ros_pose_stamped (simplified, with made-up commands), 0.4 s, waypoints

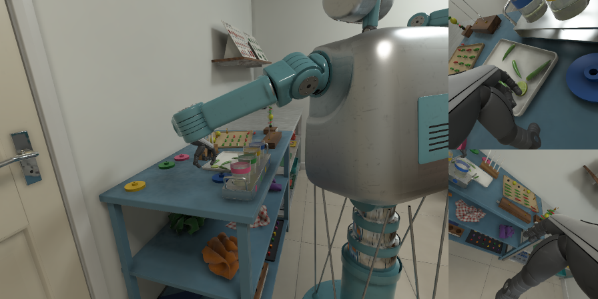R 301 -342 331, 0 0 -100, 87 50 0, 96, tips 15 -12 123, 21 106 124, 4 106 125. L 464 420 28, -6 12 -99, -47 87 14, 38, tips 15 -10 114, 15 -83 115, 6 -43 74. Base. Camera -482 646 378, 91 -30 -28, -33 -94 -7
right_pose: {position: {x: 0.3005, y: -0.3424, z: 0.3309}, orientation: {x: 0.499, y: 0.866, z: 0.000, w: 0.000}}
right_gripper: {position: 0.0960}
right_thumb: {thumb_x: 0.0150, thumb_y: -0.0120, thumb_z: 0.1231}
right_index: {index_x: 0.0212, index_y: 0.1056, index_z: 0.1242}
right_middle: {middle_x: 0.0041, middle_y: 0.1063, middle_z: 0.1253}
left_pose: {position: {x: 0.4643, y: 0.4200, z: 0.0283}, orientation: {x: 0.244, y: -0.967, z: -0.067, w: 0.015}}
left_gripper: {position: 0.0381}
left_thumb: {thumb_x: 0.0153, thumb_y: -0.0101, thumb_z: 0.1141}
left_index: {index_x: 0.0153, index_y: -0.0831, index_z: 0.1153}
left_middle: {middle_x: 0.0061, middle_y: -0.0434, middle_z: 0.0742}
base: {forward: 0.0000, left: 0.0000, turn_left: 0.000}

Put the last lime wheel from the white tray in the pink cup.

right_pose: {position: {x: 0.3008, y: -0.3424, z: 0.3309}, orientation: {x: 0.499, y: 0.866, z: -0.001, w: 0.001}}
left_pose: {position: {x: 0.4565, y: 0.4162, z: 0.0156}, orientation: {x: 0.246, y: -0.967, z: -0.066, w: 0.015}}
left_thumb: {thumb_x: 0.0152, thumb_y: -0.0100, thumb_z: 0.1141}
left_index: {index_x: 0.0153, index_y: -0.0830, index_z: 0.1154}
left_middle: {middle_x: 0.0062, middle_y: -0.0434, middle_z: 0.0737}
